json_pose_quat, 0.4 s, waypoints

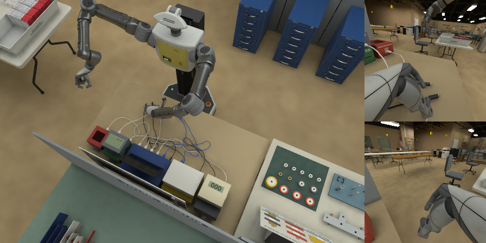R 555 -463 222, 46 26 -85, 50 -87 0, 10, tips 17 32 122, 18 70 123, 7 47 80, -11 43 71. L 402 -52 35, -55 -34 -76, -53 85 0, 14, tips 16 -30 122, 18 -72 124, 7 -47 80, -11 -43 71. Base. Camera 1135 671 1838, -36 -23 -90, -45 89 -5
{"right": {"position": [0.555, -0.463, 0.222], "rotation": [0.071, -0.928, -0.248, -0.267], "gripper": 0.010, "thumb": [0.017, 0.032, 0.122], "index": [0.018, 0.070, 0.123], "middle": [0.007, 0.047, 0.080], "ring": [-0.011, 0.043, 0.071]}, "left": {"position": [0.402, -0.052, 0.035], "rotation": [0.330, 0.260, -0.903, 0.096], "gripper": 0.014, "thumb": [0.016, -0.030, 0.122], "index": [0.018, -0.072, 0.124], "middle": [0.007, -0.047, 0.080], "ring": [-0.011, -0.043, 0.071]}, "base": [0.000, 0.000, 0.000]}

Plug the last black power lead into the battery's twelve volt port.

{"right": {"position": [0.555, -0.462, 0.222], "index": [0.018, 0.069, 0.123], "ring": [-0.010, 0.043, 0.070]}, "left": {"position": [0.385, -0.063, 0.014], "rotation": [0.331, 0.251, -0.905, 0.092], "gripper": 0.013, "index": [0.017, -0.072, 0.123]}}
